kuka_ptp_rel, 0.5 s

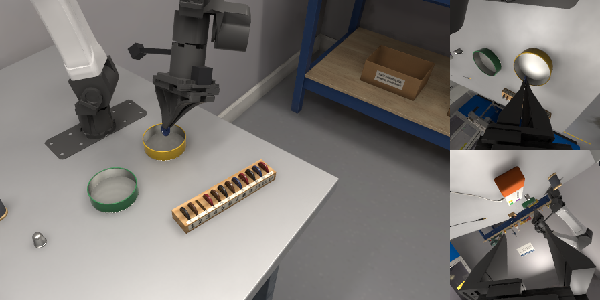R joints 18 -1 130 25 21 -42, 285 -73 98, -13 94 -33, -94 -1 35, 75. L joints -44 -13 132 68 63 -50, 199 369 61, 25 -39 -88, 12 92 -38, 3. Camera 677 36 550, -50 51 -70, 70 71 2

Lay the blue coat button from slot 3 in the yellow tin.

L: PTP_REL {A1 -1.03, A2 0.96, A3 6.91, A4 -7.27, A5 0.00, A6 -1.07}
L: GRIP(0.0)
